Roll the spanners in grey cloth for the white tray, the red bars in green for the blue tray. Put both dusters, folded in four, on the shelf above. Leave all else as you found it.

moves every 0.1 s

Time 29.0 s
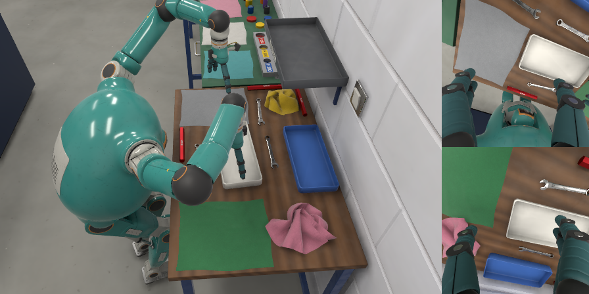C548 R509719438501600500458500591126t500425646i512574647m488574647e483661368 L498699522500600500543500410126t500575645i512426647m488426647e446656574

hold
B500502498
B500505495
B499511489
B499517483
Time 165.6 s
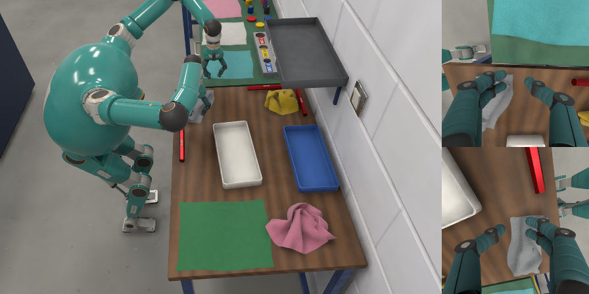C548 R474742522500600500403500524033t500474645i512525647m488525647e463682448 L490740586500600500600500507029t500524646i512477647m488478646e446667644

R501503504500518500500
R500503504500518500500
R500504503500518500500
R501503503500518500500
R501503503500518500500
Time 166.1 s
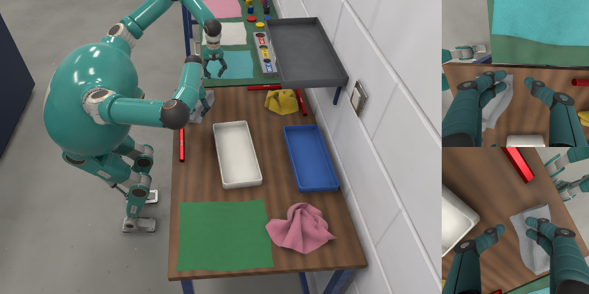C548 R474744524500600500417500555035t500473645i512525647m488526647e463681450 L490740586500600500600500507029t500524646i512477647m488478646e446667644

R501503503500518500500
R501503503500518500500e501497505
R501503504500518500500i500501500
R501502504500518500500
R501503503500518500500
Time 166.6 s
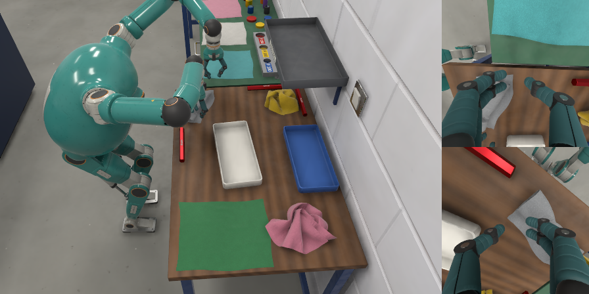C548 R475745526500600500440500580035t500473645i512525647m488526647e464681453 L490740586500600500600500507029t500524646i512477647m488478646e446667644

R501503503500518500500
R500503503500518500500
R501503503500517500500e500495504
R501503503500517500500
R501503503500518500500
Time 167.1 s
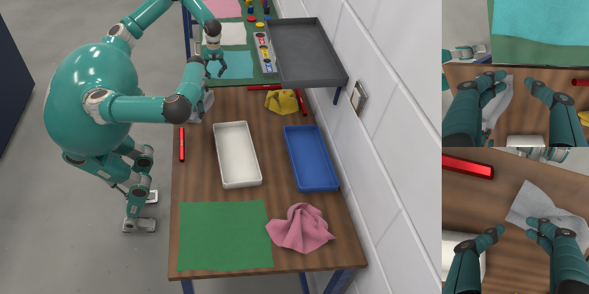C548 R475747528500600500466500594035t500473645i512526647m488526647e465680454 L490740586500600500600500507029t500524646i512477647m488478646e446668644

R500503503500518500500
R501504503500517500500
R501505504500517500500
R501506504500517500500
R501508503500517500500
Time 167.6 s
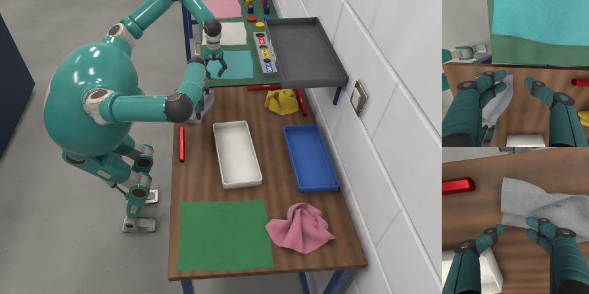C548 R476749530500600500499500600035t500473645i512526647m488526647e466680456 L490740586500600500600500507029t500524646i512477647m488478646e446667644

R501508503500515500500
R501507502500511499500
R500506501500506499500
R500506500500502500500
R500506500
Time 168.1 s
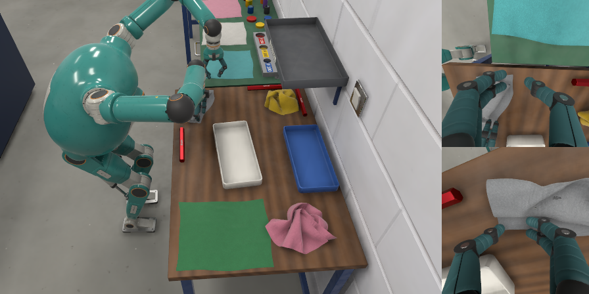C548 R476753531500600500519500598035t500473645i512526647m488526647e467682458 L490740586500600500600500507029t500524646i512477647m488478646e446667644

R500506500
R500506500
R500505500
R500503500
Rm500501500
Ri500501500
hold
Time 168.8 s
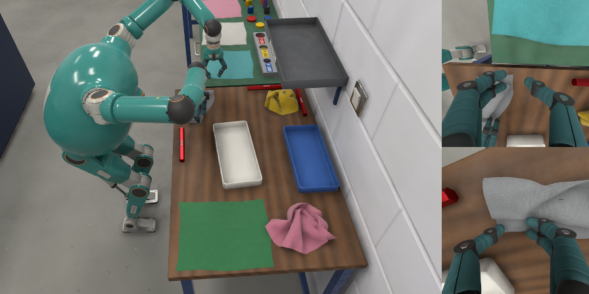C548 R476755531500600500519500598035t500473645i512525646m488525646e467683458 L490740586500600500600500507029t500524646i512477647m488478646e446667644

hold
R500502501t500504499i500497500m500497500
R500502502t500508498i500494499m500494499
R500502502t500511497i500492498m500492498
R500502502t500509497i500492498m500493498
Rt500507499i500493499m500494499
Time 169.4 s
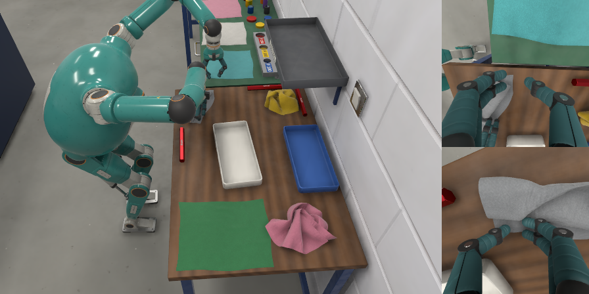C548 R476756532500600500519500598017t500484642i512518644m488518644e467683459 L490740586500600500600500507029t500524646i512477647m488478646e446668644

R501500501m500496500
R501500502t500503500i500496500m500496500
Rt500501500e500496504
R500500502t500495503i500504502m500504502
R500500503t500499501i500501501m500502501
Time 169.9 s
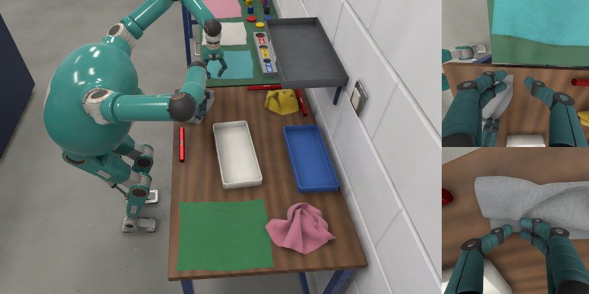C548 R476755533500600500519500598011t500486643i512514645m488514645e468682460 L490740586500600500600500507029t500524646i512477647m488478646e446667644

Rt500504500i500497500m500498500
R501501502t500507498i500495499m500495499
R501501502t500507498i500495499m500495499
R500500502t500505498i500496499m500495499
R500500502t500504499i500496499
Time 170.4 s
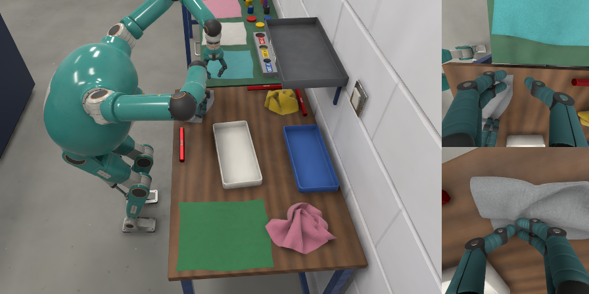C548 R477755534500600500519500598000t500493642i512510644m488510644e468682461 L490740586500600500600500507029t500524646i512477647m488478646e446667644

R500500502m500497500
Rt500502500i500497500m500498500
Rt500502500i500497500m500498500
Rt500502500m500498500
Rm500498500
hold
Rt500499502i500500501m500500501
hold
Rt500500501
Rt500501500i500499500m500499500
